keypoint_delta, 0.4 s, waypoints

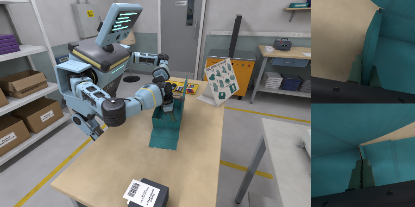R 93 566 765, 27 96 -4, -18 1 -98, 2. L 107 621 1017, 45 89 -8, -17 -1 -98, 9. Base. Camera 650, -1 51 86, 100 2 0

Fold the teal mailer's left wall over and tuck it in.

R498512500498501502496500494 L500503502502499503500499494 B500500500
